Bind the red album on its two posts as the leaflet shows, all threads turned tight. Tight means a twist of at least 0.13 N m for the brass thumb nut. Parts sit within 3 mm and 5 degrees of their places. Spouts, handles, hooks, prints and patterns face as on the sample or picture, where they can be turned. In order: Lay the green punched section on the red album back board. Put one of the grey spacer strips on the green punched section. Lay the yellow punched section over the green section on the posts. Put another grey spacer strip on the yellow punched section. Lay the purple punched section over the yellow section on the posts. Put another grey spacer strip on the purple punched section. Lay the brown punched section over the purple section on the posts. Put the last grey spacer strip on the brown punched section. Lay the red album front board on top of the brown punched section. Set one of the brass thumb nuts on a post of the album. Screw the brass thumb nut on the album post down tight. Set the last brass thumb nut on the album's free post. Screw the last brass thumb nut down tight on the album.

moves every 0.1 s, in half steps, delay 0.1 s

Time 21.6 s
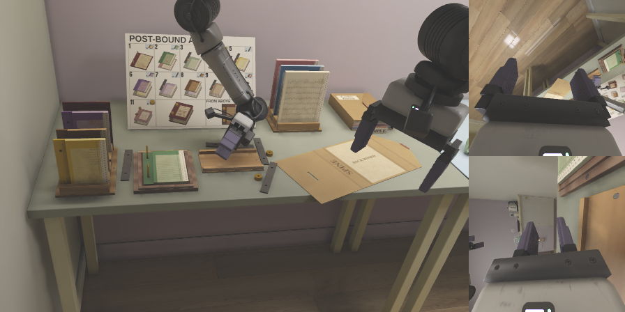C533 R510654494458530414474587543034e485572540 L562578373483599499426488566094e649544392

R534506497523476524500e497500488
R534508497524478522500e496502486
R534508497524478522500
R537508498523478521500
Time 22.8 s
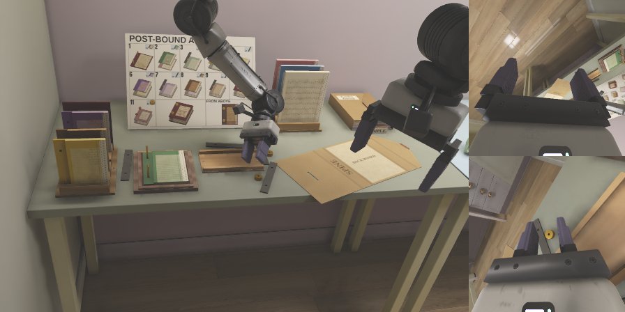C533 R531659493478557421419535547034e486573535 L562578373483599499426488566094e649544392

R531506499523478524500e505506482
R532506501523478521500e506506480
R532506498523478521500
R531508499523478521500
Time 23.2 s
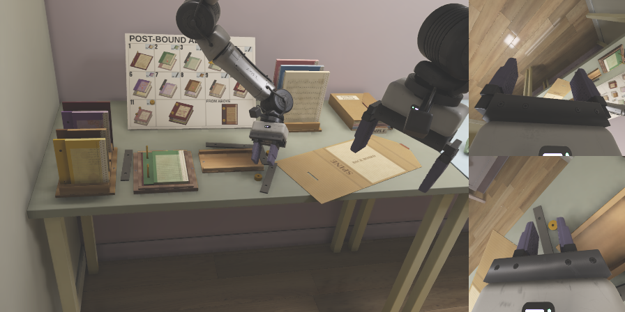C533 R538660493480566427408514538034e487575532 L562578373483599499426488566094e649544392

R524506501518482517500
R517504501512488511500
R508502502506494506500
R503500501502498503500
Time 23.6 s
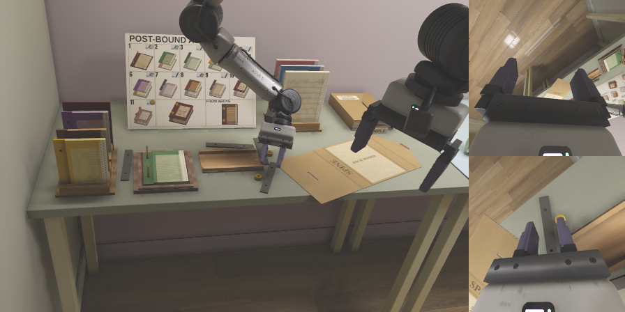C533 R543661493481572433404500528034e489576530 L562578373483599499426488566094e649544392

hold
hold
hold
R499514496
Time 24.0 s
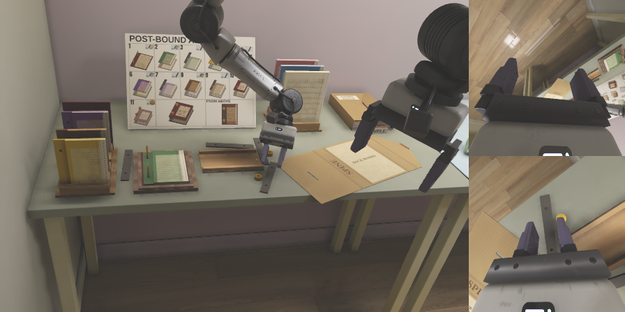C533 R543661493480572433404499528034e489576530 L562578373483599499426488566094e649544392

R498528494
R498530494498500501500
R499524498
R500518500
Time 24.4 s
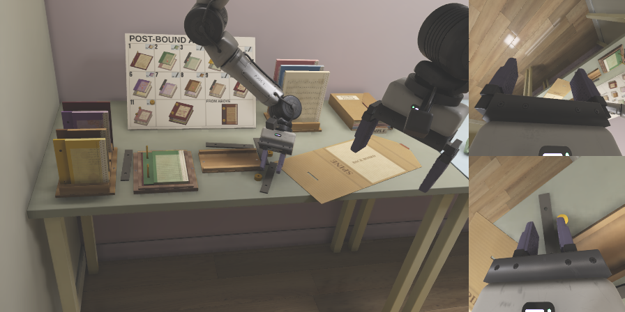C533 R542666492480571433404499528034e493577529 L562578373483599499426488566094e649544392

R502514499
R500508500
R498504501
hold
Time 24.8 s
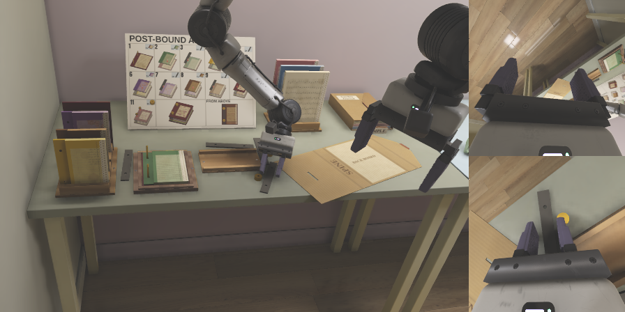C533 R542668492480571433404499528034e494578529 L562578373483599499426488566094e649544392

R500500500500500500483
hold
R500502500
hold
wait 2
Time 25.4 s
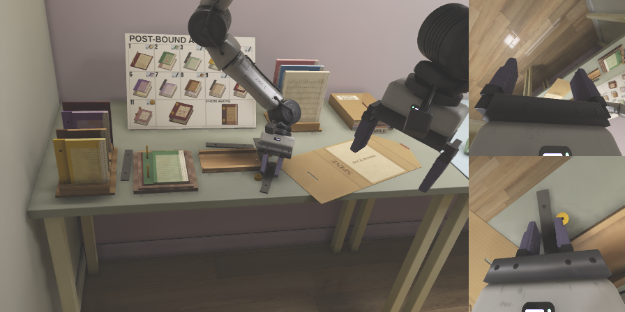C533 R542669492480571433404499528024e495578529 L562578373483599499426488566094e649544392

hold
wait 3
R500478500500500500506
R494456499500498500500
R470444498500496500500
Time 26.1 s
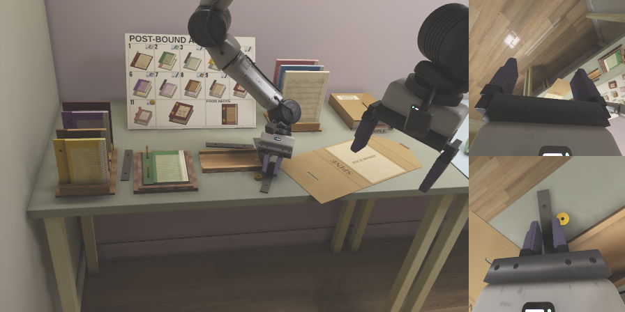C533 R543666492480571433404499527021e491576530 L562578373483599499426488566094e649544392

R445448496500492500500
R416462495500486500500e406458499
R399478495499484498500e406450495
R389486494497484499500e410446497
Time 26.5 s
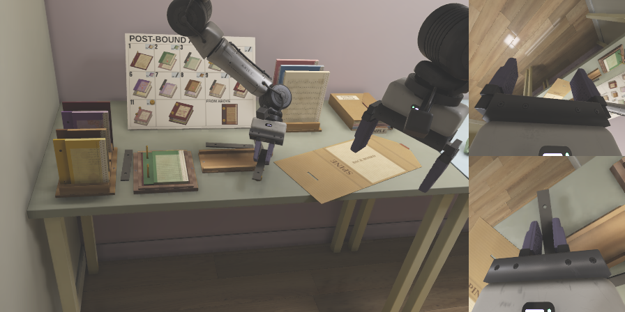C533 R530657491485572432402499521021e474568530 L562578373483599499426488566094e649544392

R390488496500482500500e417442501
R390488496500482500500e423440503
R390488496500484500500e430440503
R391488495499484498500e437440503
